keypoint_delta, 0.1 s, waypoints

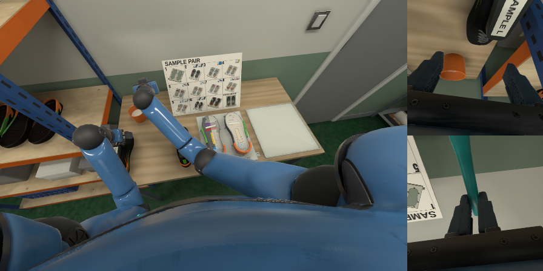R -269 473 560, -26 42 87, -95 5 -31, 14. L -382 558 314, -21 85 48, -97 -13 -20, 94. Base. Head -10 60. Camera 702, 0 87 50, 100 0 0

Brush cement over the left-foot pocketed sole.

R555500511537520489563520507 L501500500499501498499501498 B500500500 E495496
